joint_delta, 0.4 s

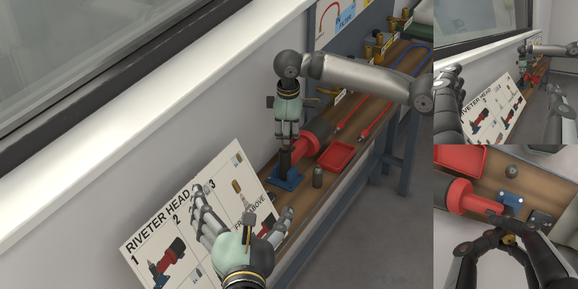R joints 25 0 12 71 -39 -97 -75, 593 -261 153, 0 0 -100, -22 97 0, 8, tips 0 -9 142, 23 -15 138, 0 17 147, -23 -11 138. L joints -19 57 29 104 -60 47 116, 465 333 484, 41 -91 -7, -90 -39 -21, 126, tips 0 76 145, 23 -74 147, 0 -74 147, -23 -74 147. Torso joints 925. Base. Camera 190 906 1127, 37 -69 -62, -91 -42 -8

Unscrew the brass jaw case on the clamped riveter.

R542508534439280501177492t500523485i500500500m500471487r500496498 L496499506502498501501500 T499 B500500500
